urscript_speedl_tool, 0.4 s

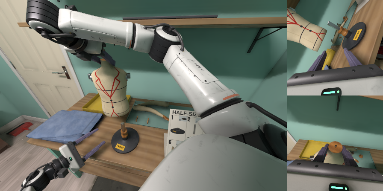R -183 125 493, 18 59 79, 98 -1 -21, 56. L -259 509 335, 55 15 82, 43 79 -43, 75. Base. Head -47 33. Camera 594, 0 55 84, 100 0 0

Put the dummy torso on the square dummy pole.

speedl(in_tool([-0.025, 0.008, -0.128, -0.41, 0.00, 0.27]), a=5) # right
rq_move(162) # right
speedl(in_tool([0.000, 0.000, 0.000, 0.00, 0.00, 0.00]), a=5) # left
rq_move(105) # left
set_base([0.000, 0.000, 0.000])
set_head([0.00, 0.00])
